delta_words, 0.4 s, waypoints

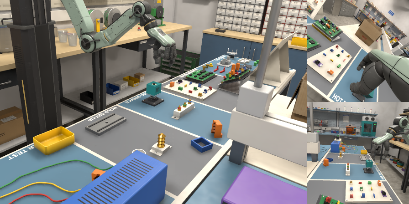R 73 372 1282, 0 100 0, 86 0 -51, 31, tips 19 21 149, 20 90 150, 8 52 89, -14 48 80. Camera 1412, 3 41 91, 100 -6 0

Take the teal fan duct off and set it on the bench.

R left 40 down 28 near 112 cw 4 open 5t500497500i499505500m500500501r500500500
